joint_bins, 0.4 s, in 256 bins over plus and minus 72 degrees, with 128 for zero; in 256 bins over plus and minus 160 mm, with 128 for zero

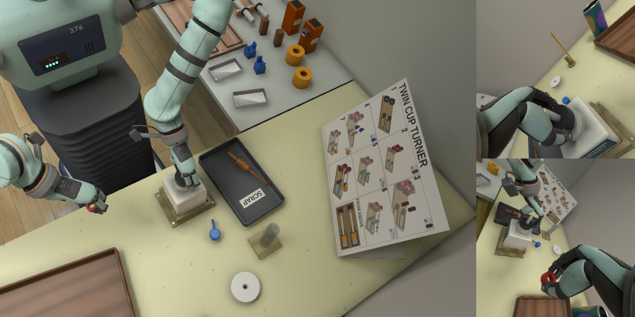R joints 108 76 -90 120 -105 53 -166, 484 -130 246, 0 1 -100, 72 69 0, 18, tips 14 23 105, 18 54 106, 4 53 105. L joints 130 44 -127 119 -136 57 -78, 496 85 154, 0 0 -100, -100 -1 0, 37, tips 12 -14 104, 18 -64 105, 4 -63 106. Torso joints 218. Base. Camera 842 -105 973, -33 36 -87, 59 80 10

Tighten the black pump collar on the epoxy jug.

128 128 128 128 128 128 128 7 128 128 128 128 128 128 128 128 128 133 135 107 118 150 44 71 71 128 128 128 128 128 128 128 128 128 128 128 128 128
